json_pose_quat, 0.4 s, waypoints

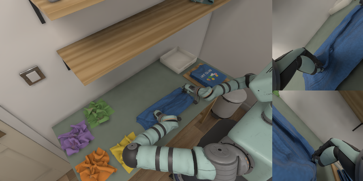R 497 -151 803, 43 0 -90, 90 -1 43, 0, tips 12 32 103, 18 38 104, 3 37 104. L 458 146 811, 16 -2 -99, -98 15 -16, 0, tips 12 -31 105, 18 -41 105, 4 -42 106. Base. Camera 127 509 1720, 52 -35 -78, -63 -78 -7
{"right": {"position": [0.497, -0.151, 0.803], "rotation": [0.153, 0.693, 0.687, 0.156], "gripper": 0.000, "thumb": [0.012, 0.032, 0.103], "index": [0.018, 0.038, 0.104], "middle": [0.003, 0.037, 0.104]}, "left": {"position": [0.458, 0.146, 0.811], "rotation": [0.052, -0.650, 0.756, -0.060], "gripper": 0.000, "thumb": [0.012, -0.031, 0.105], "index": [0.018, -0.041, 0.105], "middle": [0.004, -0.042, 0.106]}, "base": [0.000, 0.000, 0.000]}

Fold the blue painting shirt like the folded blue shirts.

{"right": {"position": [0.497, -0.151, 0.802], "rotation": [0.064, 0.707, 0.701, 0.064], "thumb": [0.017, 0.064, 0.085], "index": [0.014, 0.016, 0.090], "middle": [0.005, 0.026, 0.097]}, "left": {"position": [0.456, 0.147, 0.808], "rotation": [0.015, -0.652, 0.758, -0.015], "thumb": [0.018, -0.068, 0.084], "index": [0.014, -0.017, 0.091], "middle": [0.004, -0.027, 0.097]}}
